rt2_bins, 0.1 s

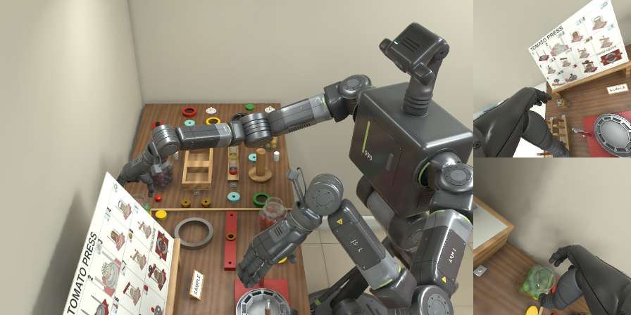R 697 -307 156, 0 0 -100, 94 -33 0, 64, tips 15 7 124, 24 86 126, 7 86 125, -10 40 67, -21 39 60. L 494 225 345, 0 0 -100, -100 0 0, 96, tips 15 12 123, 21 -106 124, 4 -106 125, -13 -107 122, -28 -104 102. Base. Camera 793 828 1191, -27 -73 -63, -94 35 0

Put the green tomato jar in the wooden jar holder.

0 129 127 127 128 128 128 84 128 128 128 128 128 128 128 128 128 128 128 128 128 128 128 128 128 128 128 128 128 0 128 128 128 128 128 128 128 128 128 128 128 128 128 128 128 128 128 128
